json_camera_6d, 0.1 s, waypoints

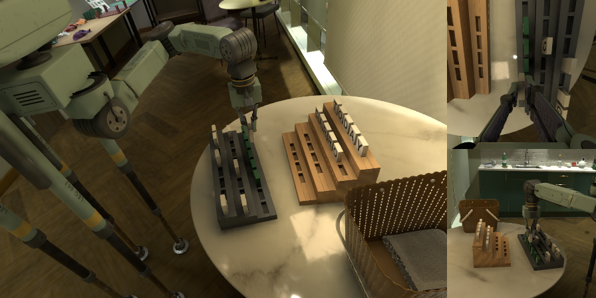R 81 -68 746, 19 73 66, -98 19 7, 11. Base. Camera 1346, -19 -73 -65
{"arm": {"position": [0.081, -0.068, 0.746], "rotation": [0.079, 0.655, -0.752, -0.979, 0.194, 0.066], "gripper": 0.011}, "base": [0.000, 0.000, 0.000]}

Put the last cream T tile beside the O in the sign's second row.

{"arm": {"position": [0.135, -0.061, 0.689], "rotation": [0.101, 0.646, -0.757, -0.975, 0.214, 0.052], "gripper": 0.000}, "base": [0.000, 0.000, 0.000]}
